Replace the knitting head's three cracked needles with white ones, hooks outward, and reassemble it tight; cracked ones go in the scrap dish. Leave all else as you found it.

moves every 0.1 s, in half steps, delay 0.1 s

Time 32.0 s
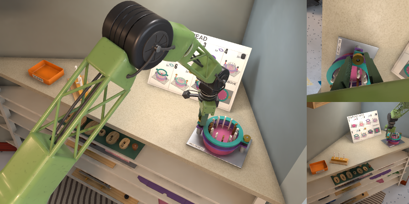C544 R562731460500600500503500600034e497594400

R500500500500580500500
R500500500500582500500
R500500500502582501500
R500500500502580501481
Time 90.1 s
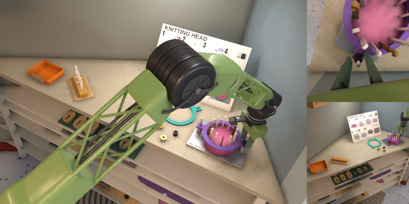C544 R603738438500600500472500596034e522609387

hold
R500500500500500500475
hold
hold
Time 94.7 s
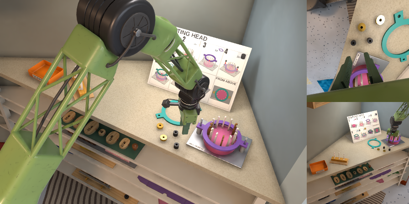C544 R544727447500600500494500600034e486580392

R579500559500570500500
R561504547500556500500
R536502526501532498500
R515504510501512498500
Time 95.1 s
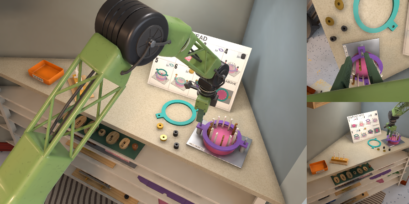C544 R560724459500600500543501590034e494590397

R502500501
hold
R500504500
R500520500
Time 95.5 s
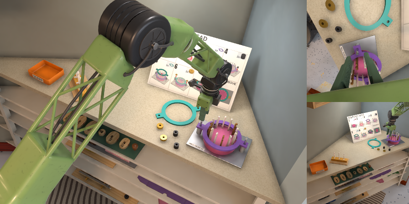C544 R562725460500600500548500588034e495591398

R500538500
R500550500
R498552499
R499550497
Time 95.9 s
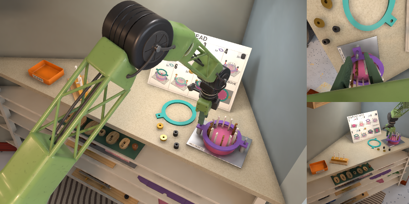C544 R562732460500600500548500588034e497594400

R501544498
R500528500
hold
hold
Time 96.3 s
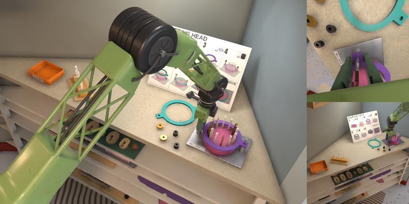C544 R562741460500600500548500588034e500599402

R500498500500498500480
hold
hold
hold
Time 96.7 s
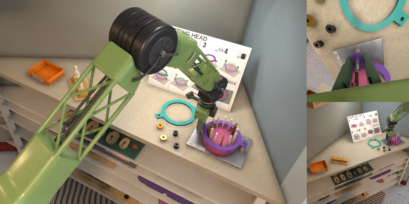C544 R562741460500600500547500588026e500599403

hold
hold
hold
hold
R501494498
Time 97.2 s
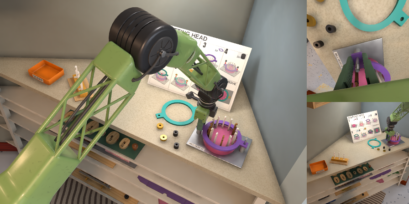C544 R562741460500600500547500588025e500599403

R501484498
R500472500
R500466500
R500462500
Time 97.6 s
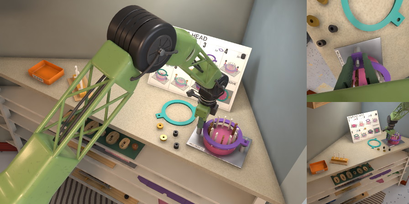C544 R562737460500600500547500588025e499597401

R500458500
R500452500
R496450503500498500500
R472450510500484500500
